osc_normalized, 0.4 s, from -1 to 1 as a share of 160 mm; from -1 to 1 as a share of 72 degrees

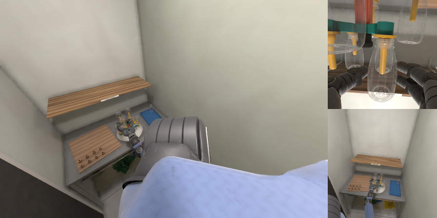R 618 -733 1010, 75 -65 8, 66 76 0, 54, tips 0 -39 177, 15 36 178, -15 38 178. Base. Head -77 38. Camera 72 -92 1760, 18 -77 -62, -97 -23 0

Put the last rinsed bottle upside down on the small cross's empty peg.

[-0.046, 0.040, -0.004, 0.000, 0.000, 0.000, 0.08, 0.000, -0.044, 0.000, 0.000, 0.050, 0.000, 0.000, 0.046, 0.000, 0.000, 0.000, 0.000, 0.000, 0.000]
